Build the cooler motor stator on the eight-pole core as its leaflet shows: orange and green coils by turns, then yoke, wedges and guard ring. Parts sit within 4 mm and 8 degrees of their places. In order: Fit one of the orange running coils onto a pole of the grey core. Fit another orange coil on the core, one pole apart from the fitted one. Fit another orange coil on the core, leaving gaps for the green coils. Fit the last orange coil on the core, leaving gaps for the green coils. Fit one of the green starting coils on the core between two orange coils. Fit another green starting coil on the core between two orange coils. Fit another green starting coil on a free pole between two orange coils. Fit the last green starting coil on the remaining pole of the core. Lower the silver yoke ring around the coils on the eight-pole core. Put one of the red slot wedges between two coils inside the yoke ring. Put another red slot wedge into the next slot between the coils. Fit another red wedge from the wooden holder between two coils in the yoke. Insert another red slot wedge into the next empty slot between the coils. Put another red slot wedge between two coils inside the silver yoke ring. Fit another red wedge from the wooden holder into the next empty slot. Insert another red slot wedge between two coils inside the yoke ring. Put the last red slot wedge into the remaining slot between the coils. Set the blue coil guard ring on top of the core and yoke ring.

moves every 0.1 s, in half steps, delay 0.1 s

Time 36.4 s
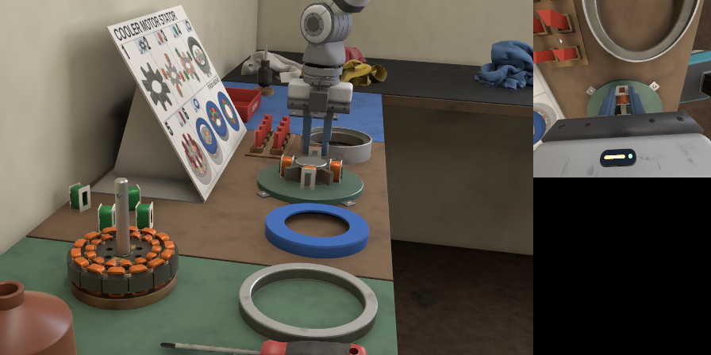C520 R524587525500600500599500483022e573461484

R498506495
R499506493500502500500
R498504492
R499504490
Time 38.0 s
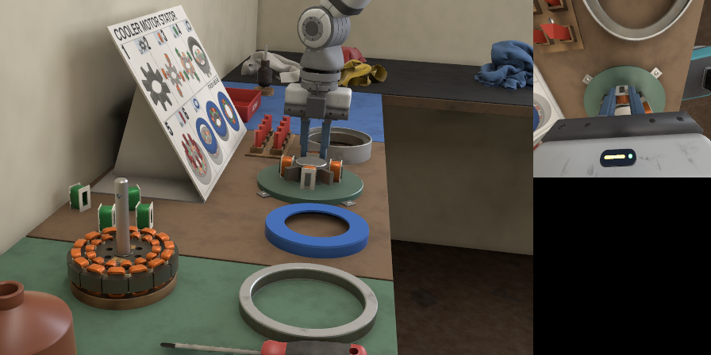C520 R523588517500600501598500482022e572459480

hold
hold
hold
hold
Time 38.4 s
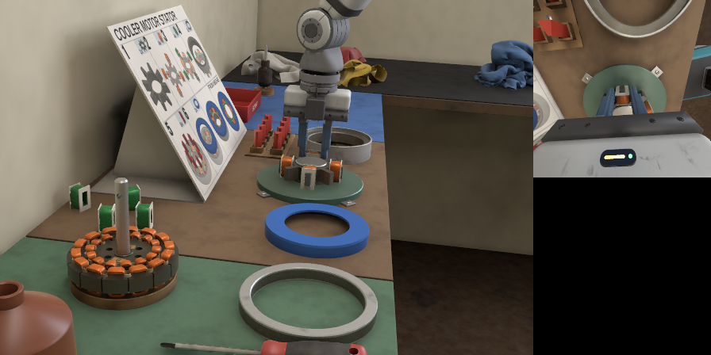C520 R522588517500600500598500482027e571459480

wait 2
R502492501
R501482503
R501470503
R501462503
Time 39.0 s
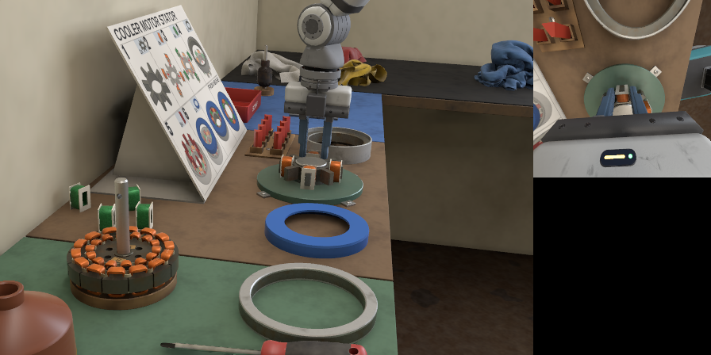C520 R523585517500600500598500482027e573458480

R495458497
R486458488500498500509
R476470478500486500500
R467486468500470500500
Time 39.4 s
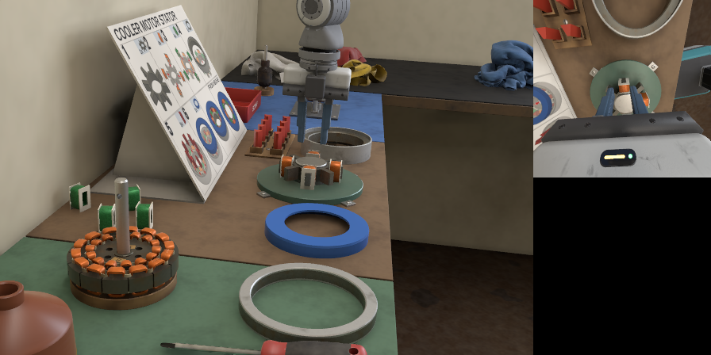C520 R520577515500600500599500485036e575454476

R449500452500454500500
R431504430500444500500
R416504416500436500500
R413502414500432500500
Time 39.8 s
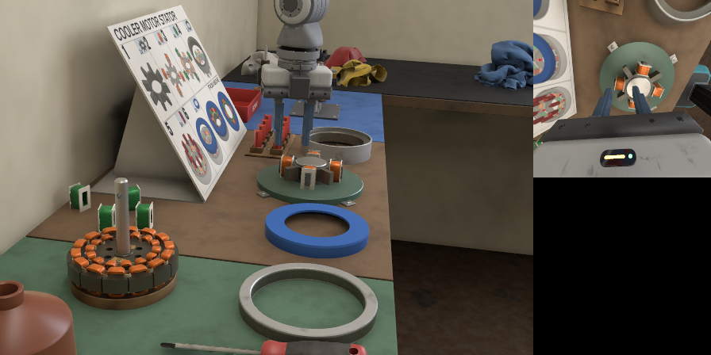C520 R508578503500600501598500522036e568457470

R410502415500432500500
R411502413500432500500
R409502412500428500500
R411502413498424499500
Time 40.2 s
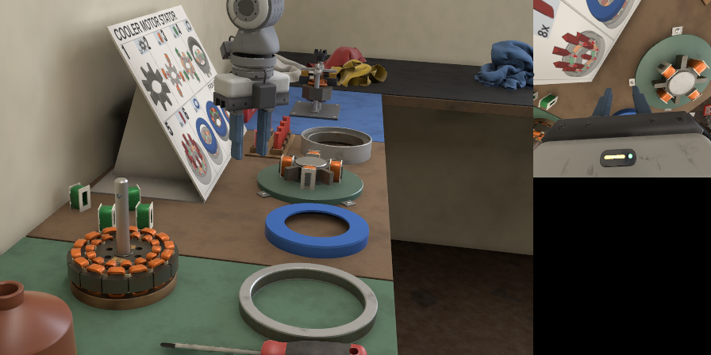C520 R490578486500600501576499565036e559462461

R409504416497430501500
R408502418499436502500
R408502418499438502500
R408500418500438500500
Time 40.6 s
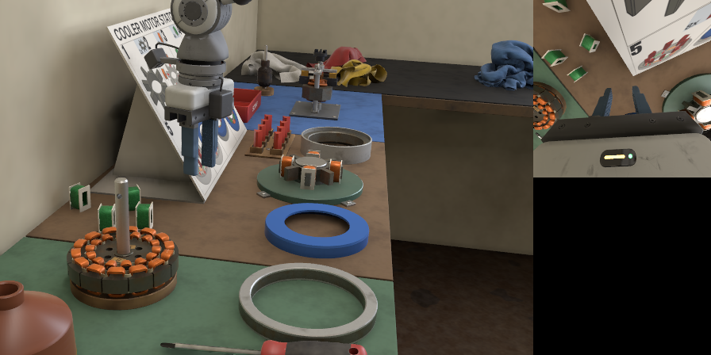C520 R471578469500600500538500592036e549472453

R414502428500442500500
R428502440499448502500
R453506461499466502500
R477510479499482502500
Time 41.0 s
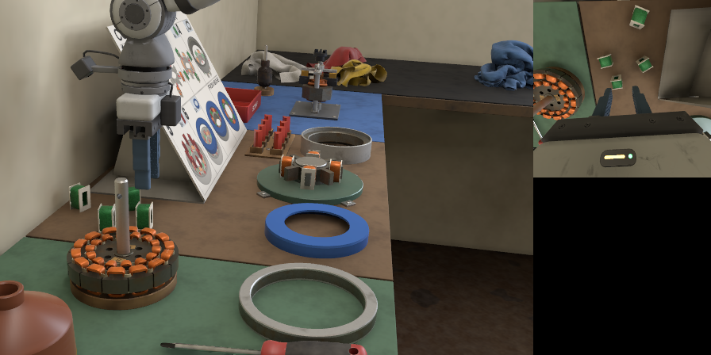C520 R457579456500600500504500600036e541483447

R492510493
hold
hold
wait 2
R500510500
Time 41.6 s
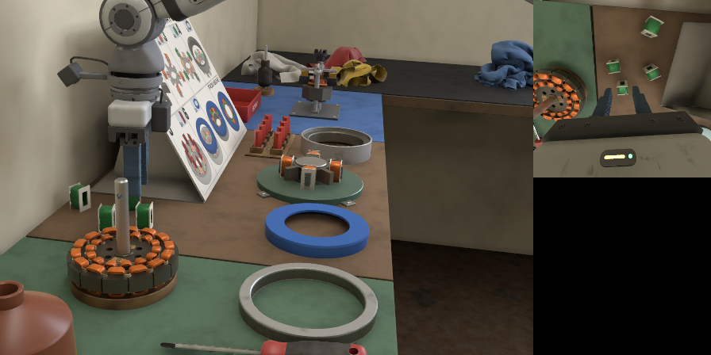C520 R456581456500600500502500600036e540485446

R497522501
R497536501
R497540501
R500536500
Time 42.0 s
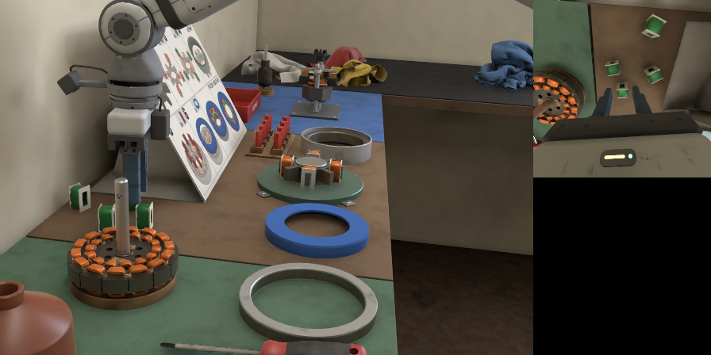C520 R455586456500600500502500600036e539489447

R500528500
R500516500
R500506500
hold
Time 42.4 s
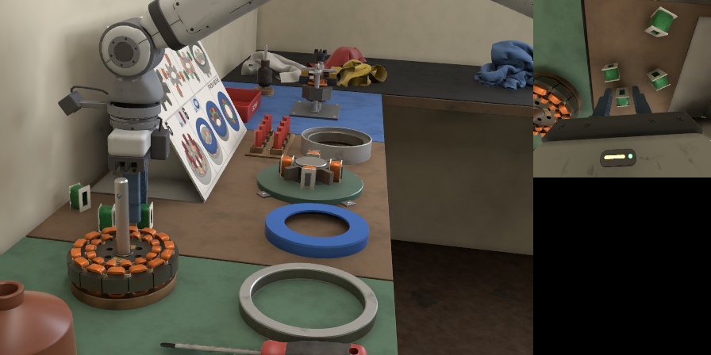C520 R455591456500600500502500600036e538491447

R502498501500500500477
R500498500
hold
hold
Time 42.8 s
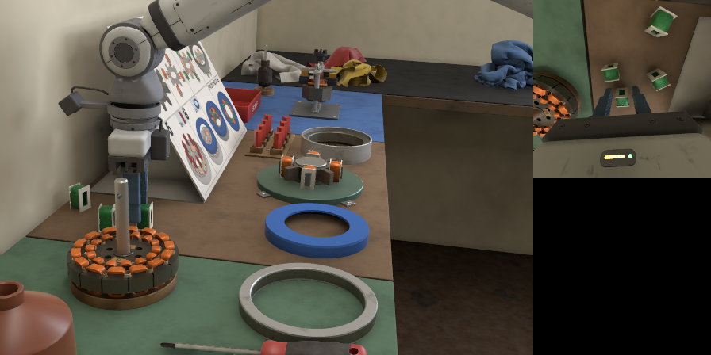C520 R455590456500600500502500600026e538491447

hold
hold
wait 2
R500488500
R500474500
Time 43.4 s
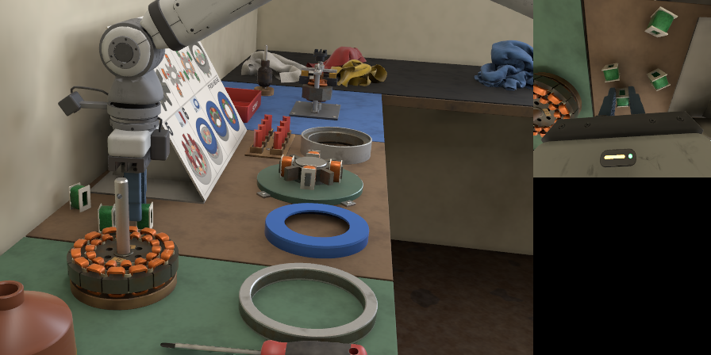C520 R455590456500600500502500600022e538490447

R500452500
R504436502
R510432510500502500500
R520440522500504500500
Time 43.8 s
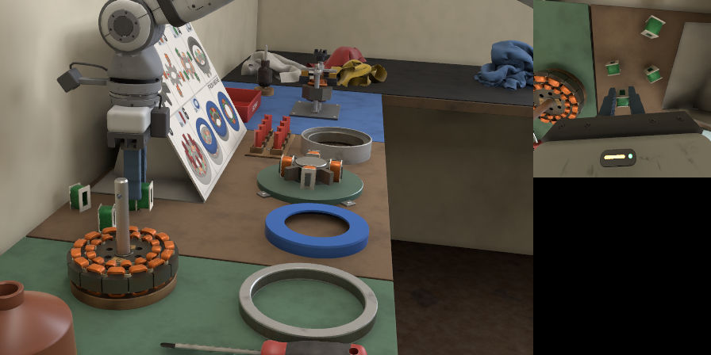C520 R456579456500600500502500600022e541484447

R536462542501516498500
R552482560501528498500
R566494575500536500500
R575496584500538500500
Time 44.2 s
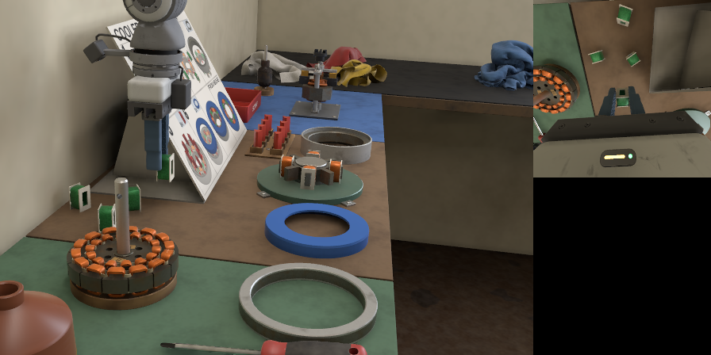C520 R465574467500600500518500598022e547474452

R579494589500538500500
R578496590501536498500
R578496590500538500500
R578496590500538500500
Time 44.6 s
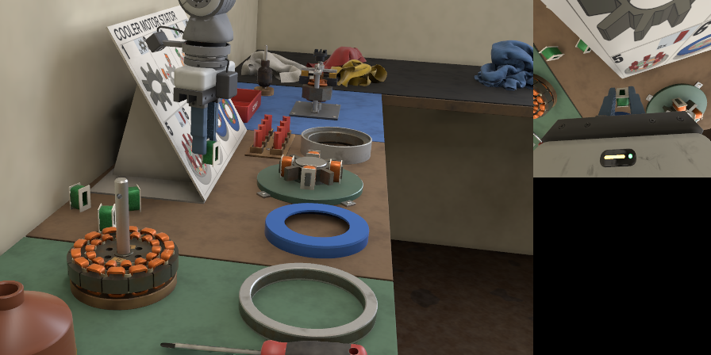C520 R481573485500600500543500590022e556465461

R576494591500538500500
R573496592499536497500
R571496596499536497500
R571496596501536498500
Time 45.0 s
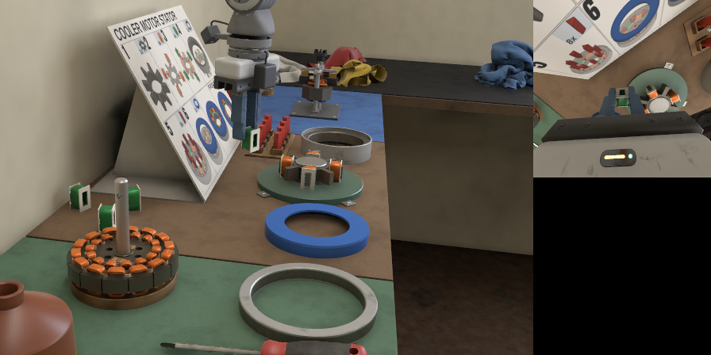C520 R495573503500600499565500576022e563461470

R567496594500536500500
R561502585500534500500
R544520565500524500500
R527538542501514498500
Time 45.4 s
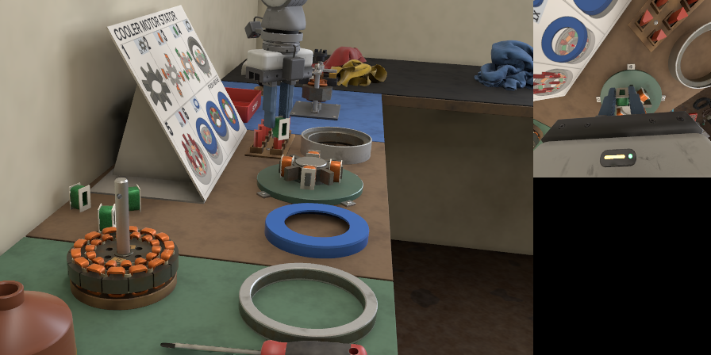C520 R507573520500600499580501560022e569460478

R513556518
R503562506
R500552500
R498534499
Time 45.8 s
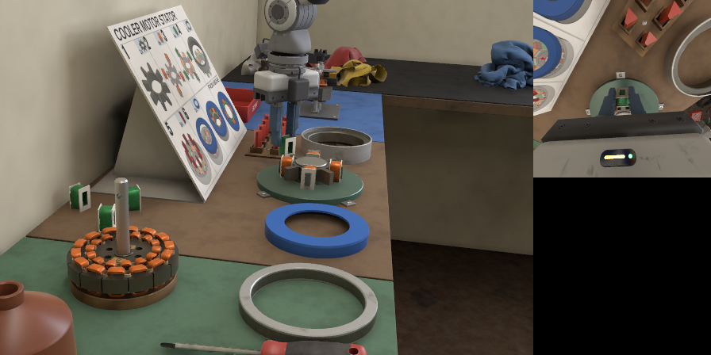C520 R509585523501600499581500558022e566466482

R500514500
hold
hold
R500500500
hold
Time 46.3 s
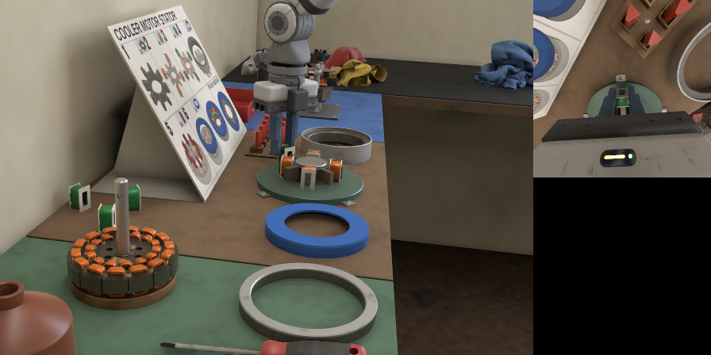C520 R509587523501600499581500558022e565467483

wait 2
R501500498
R502504496502502501500
R503506495
R504506493
R505504491
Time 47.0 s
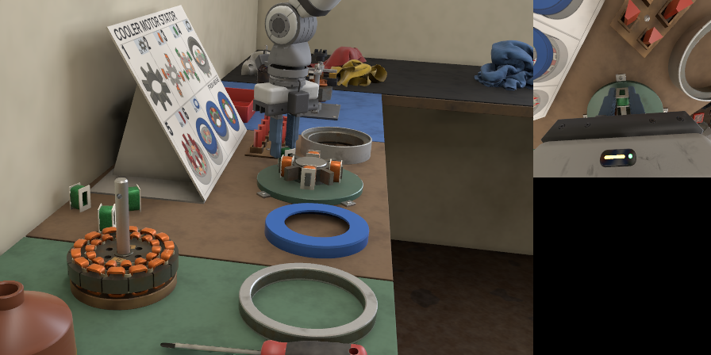C520 R509587522500600500582500557022e565466482

R507504488500500500500
R508504489
R508504489
R508504489
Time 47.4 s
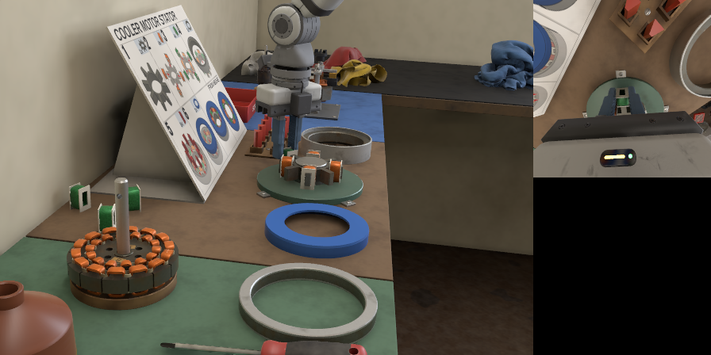C520 R510587520500600500582500557022e566465481

R509504487
R509504487
R507504488
R507504488
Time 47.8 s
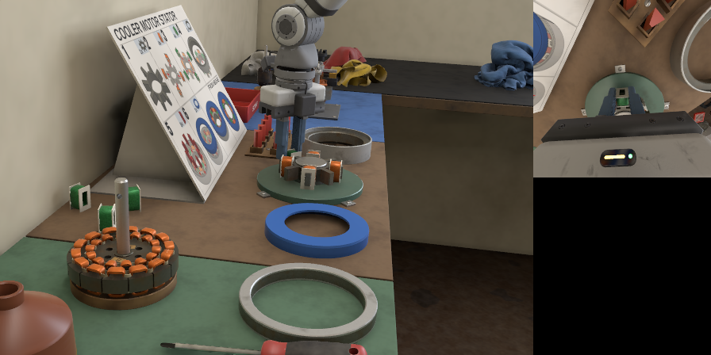C520 R512587518500600500582500557022e567464480

R506504489
R507504490500500500510
R506504494500500500505
hold
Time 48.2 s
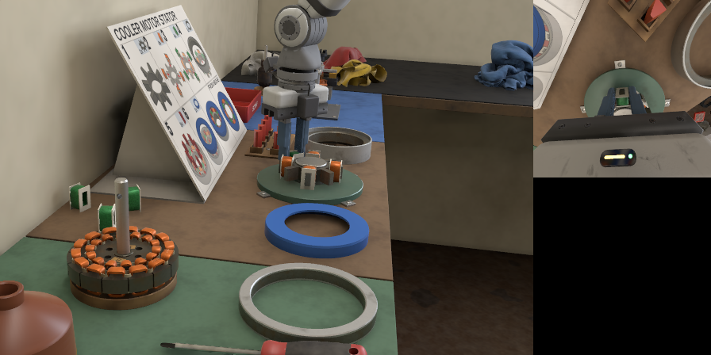C520 R513588516500600500582500557027e567463480

R500500500
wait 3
R498500504
R497500505500500500486
hold
R499498502
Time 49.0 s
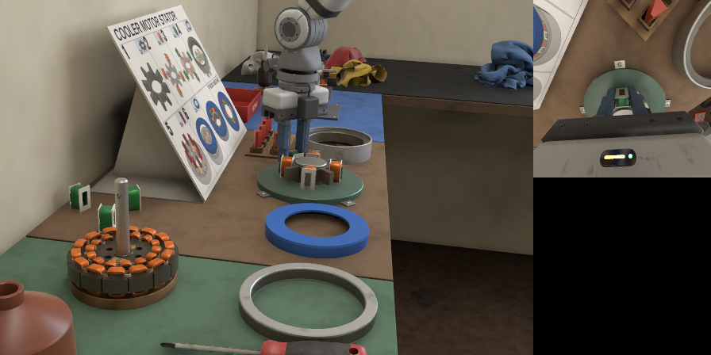C520 R513588517500600500582500557027e567463480

hold
hold
hold
R501500498
R502500496
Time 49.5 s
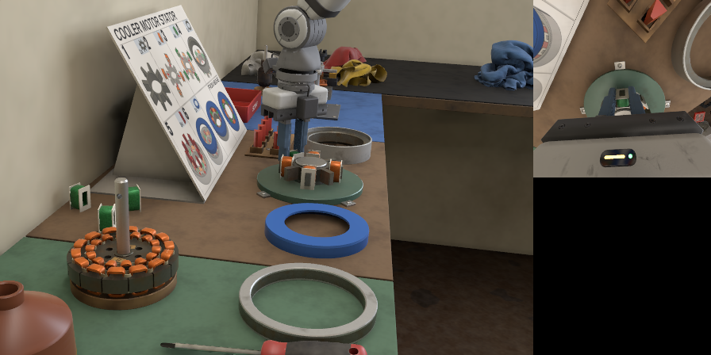C520 R513588517500600500582500557022e567463480

R504500493500500500510
R503498495500500500505
hold
hold
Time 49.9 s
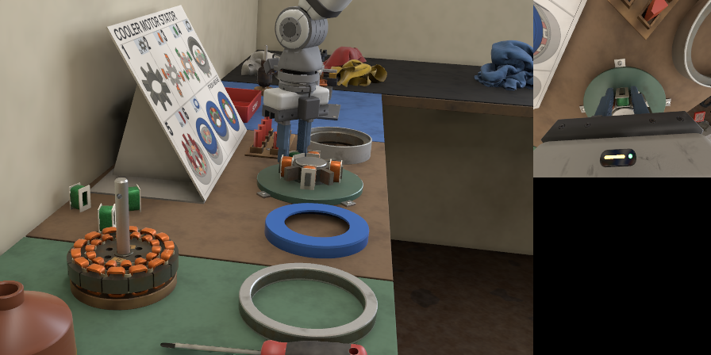C520 R513588516500600500582500557027e567463480

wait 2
R499492502
R499484502
R498472504
R499464502
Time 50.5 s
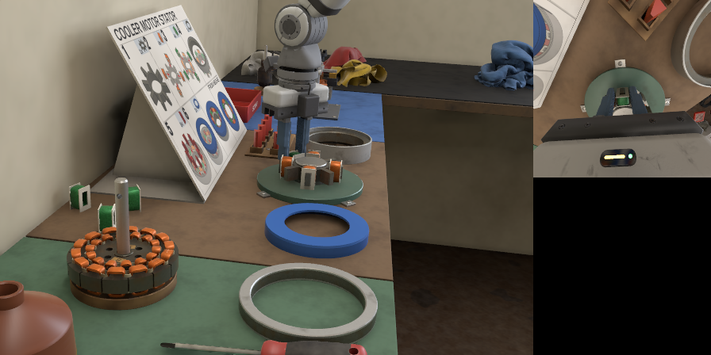C520 R513586516500600500582500557027e568462479

R494458494
R488458484500498500513
R479470472499488497500
R471486461501476494500
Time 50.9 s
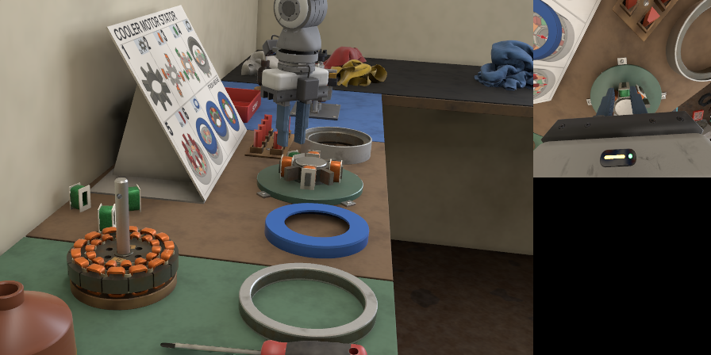C520 R511578515500600500581500558035e569458476

R456498439500464491500
R440502417503454490500
R429502404504450489500
R426502401504448489500
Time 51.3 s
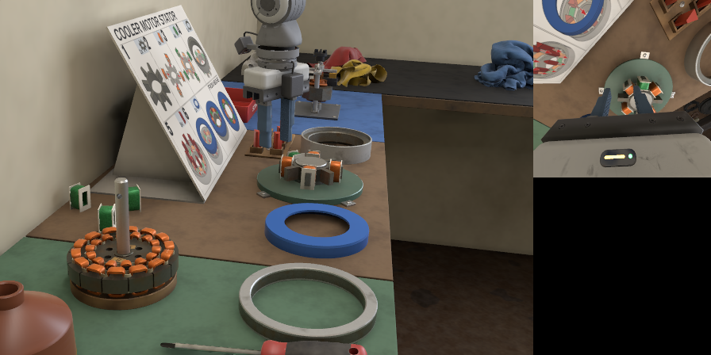C520 R502577502506600503563494577040e562461467

R426500403504448489500
R426500403506448489500
R424500402507448490500
R423502403509448491500
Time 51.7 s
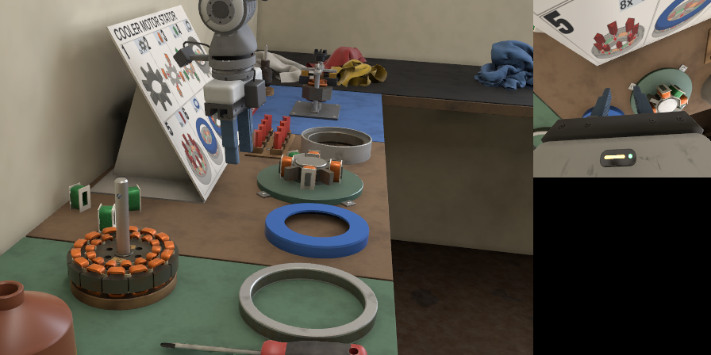C520 R487577482512599510531487594040e552468455

R416502411509444491500
R408502427511440492500
R393502458510444494500
R385504490511450497500
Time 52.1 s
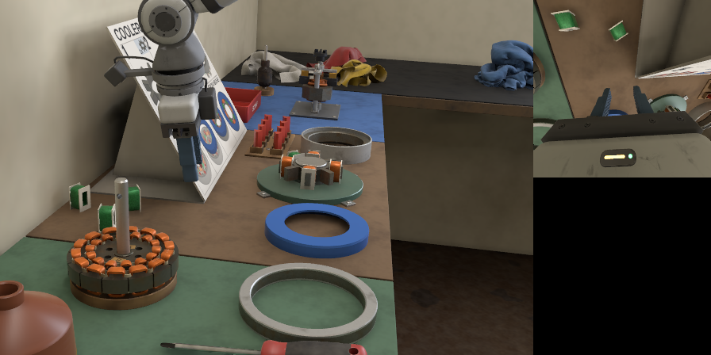C520 R469578466512597521491480597040e543480444

R395504513511456497500
R417506519508464498500
R448512515504478500500
R474522511
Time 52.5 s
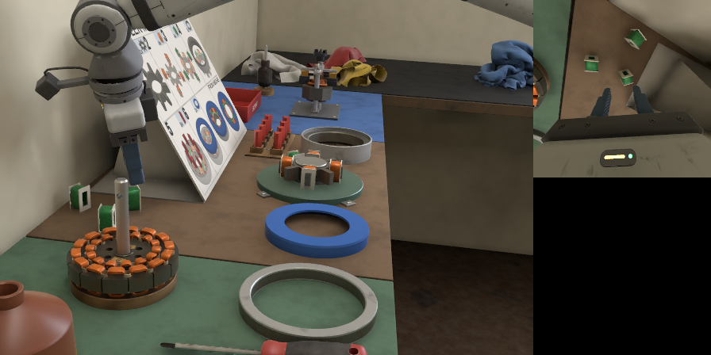C520 R450579467507595530464475590040e535500443

hold
R499508502
R500498500
hold
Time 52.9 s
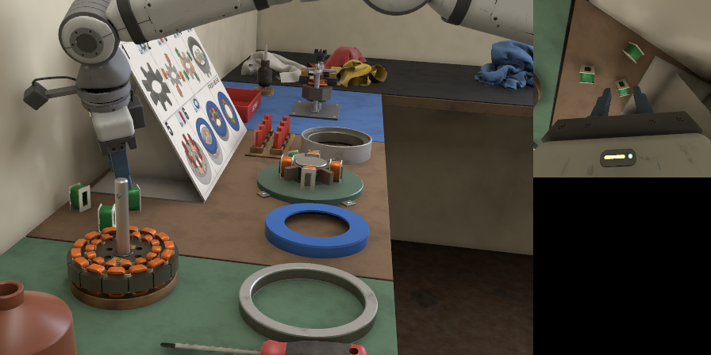C520 R448582468506595530462474589040e534503444

hold
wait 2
R500510504
R500522509500498500500
R500534512
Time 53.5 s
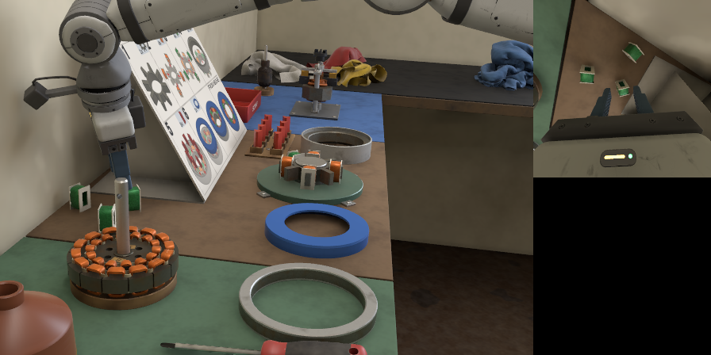C520 R447583468506595530463474589040e534504444

R502538513
R503534511
R501526510
R502516505
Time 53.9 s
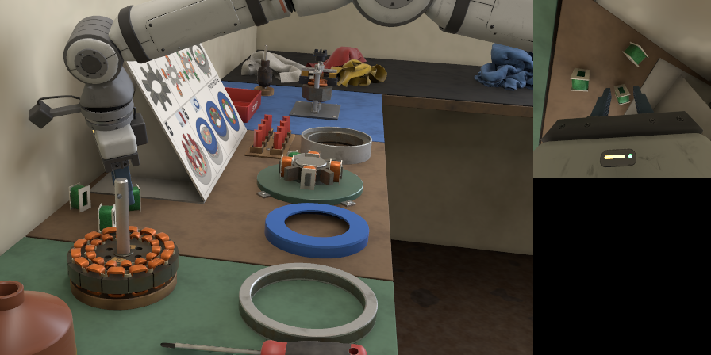C520 R448590471506595530462474589040e533507445

hold
hold
R500498500500500500473
hold
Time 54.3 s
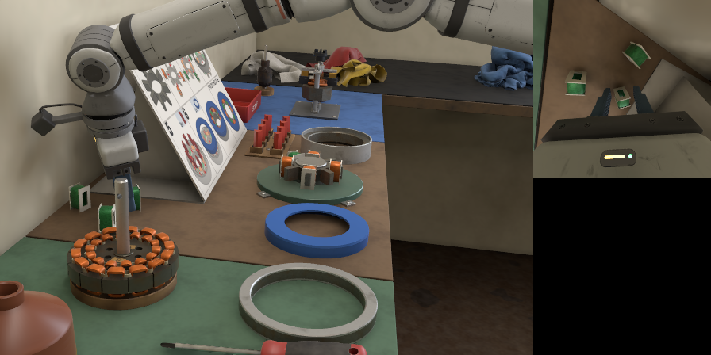C520 R448591471506595530462474589040e533508445

hold
hold
hold
hold
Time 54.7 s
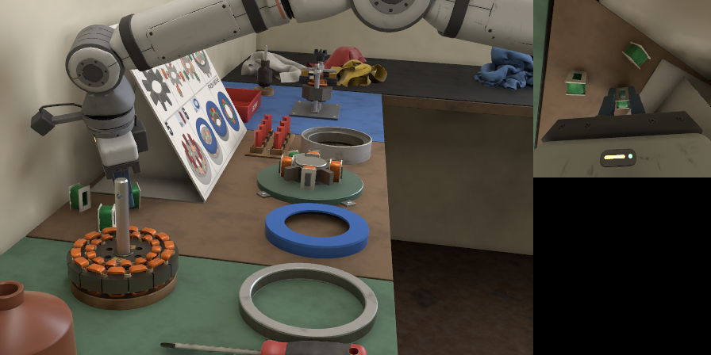C520 R448591471506595530462474589022e533508445

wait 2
R500490500
R500478500
R503448499
R508426498500498500500
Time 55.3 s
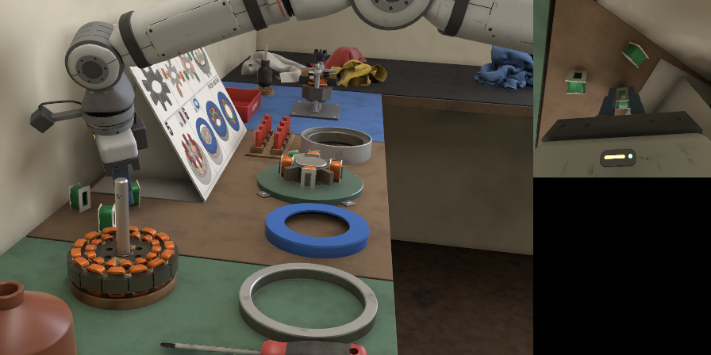C520 R448589471506595530462474589022e533505445

R525420496498488499500
R547436494496474498500
R575462491496456495500
R598480487494442494500
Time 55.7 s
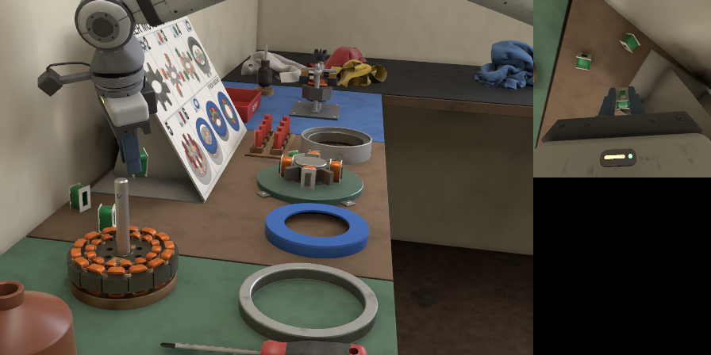C520 R454575470503596529451476584022e541483445

R614494491493434492500
R623496501493434492500
R627498514494428490500
R626496528493422487500
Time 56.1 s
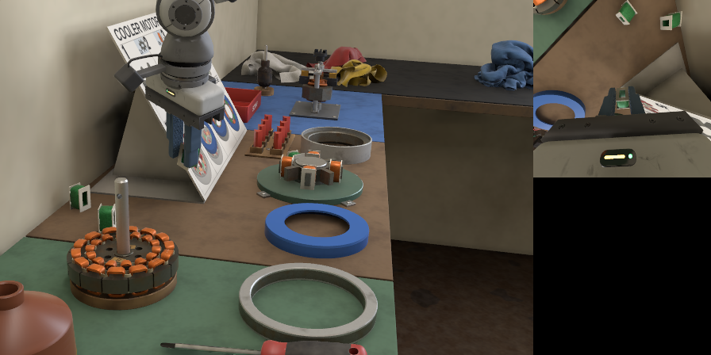C520 R476573469494597525418481555022e557460446

R623498537496422486500
R620498543498424487500
R620496543500426488500
R622494544500428487500
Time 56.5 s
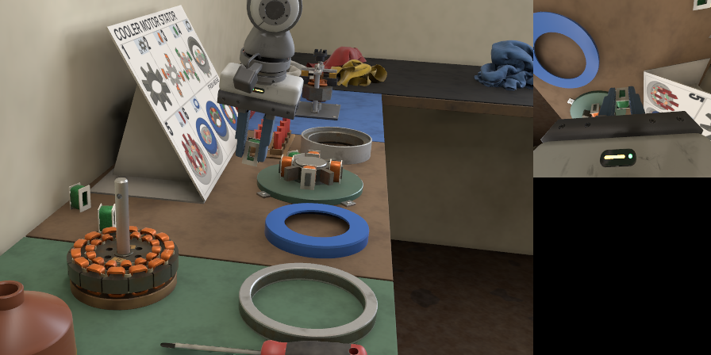C520 R501573477491598518401489505022e572448452

R620496543502428488500
R614496542504430489500
R591498534505438491500
R565500524505450491500
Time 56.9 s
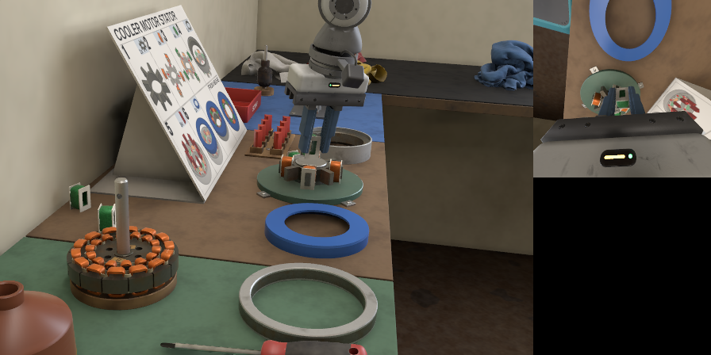C520 R524572485490598514409497458022e584441456

R540516515503470495500
R530534512502486496500
R519554508
R510568503
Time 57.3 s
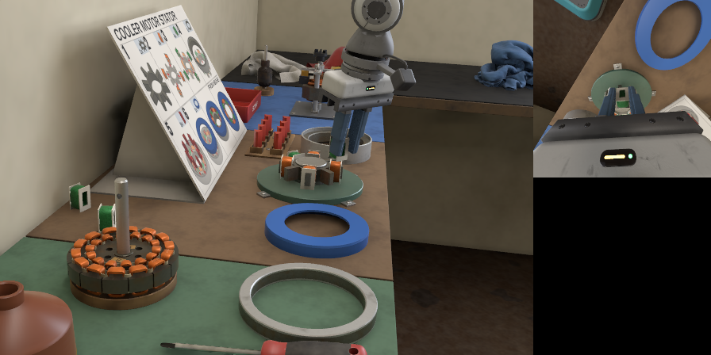C520 R533576488490599514419500442022e584442459

R500562500
R498544499
R500522500
hold
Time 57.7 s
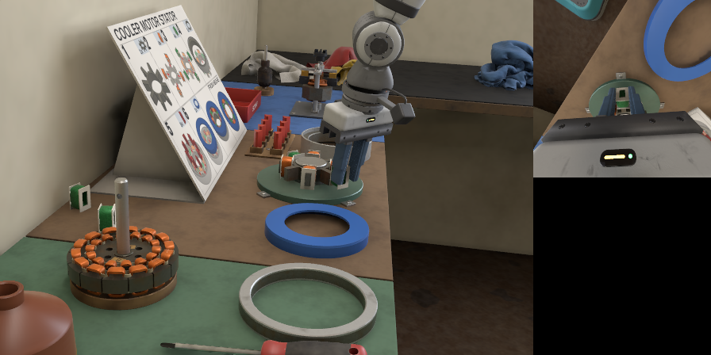C520 R533587488491599514419501442022e577447462

hold
hold
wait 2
R498502504
R497506505
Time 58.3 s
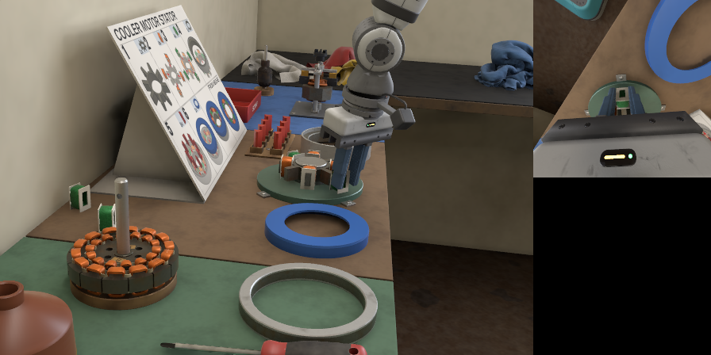C520 R533588488490599514419501442022e576447462

R496508507
R495506509
R495504509
R494504511499502502500
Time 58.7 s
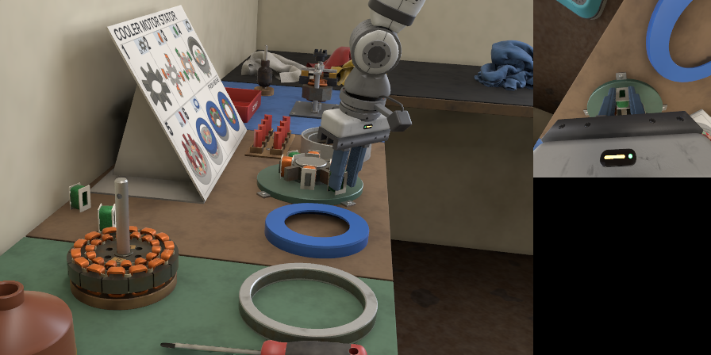C520 R532589490491599514419501442022e575448463

R494504511
R493504512
R493504512
R492504511
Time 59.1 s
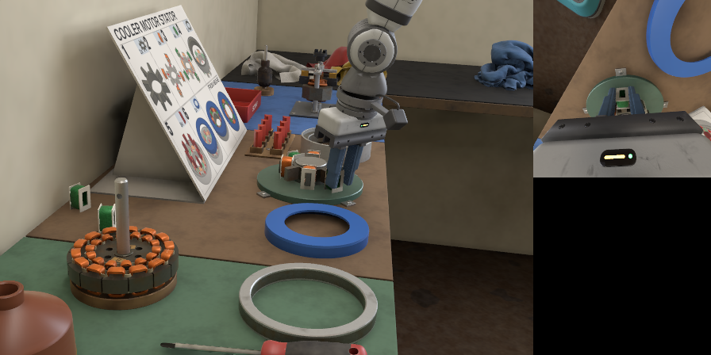C520 R531589492490598514418500442022e575449464

R493504512
R494504511
R494504511
R493504510
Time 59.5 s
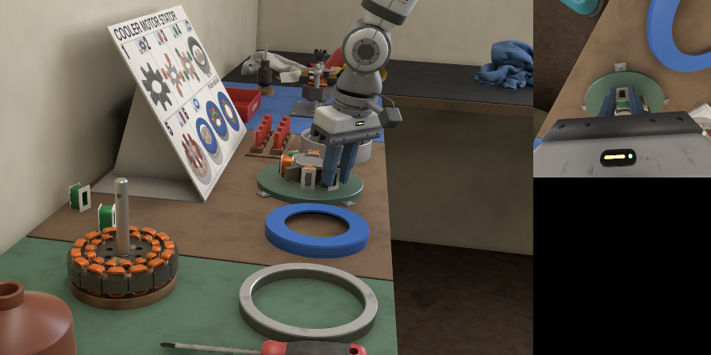C520 R530589494490599514418500443022e575449465

R492504511
R495504509500500500510
R497504505500500500505
hold
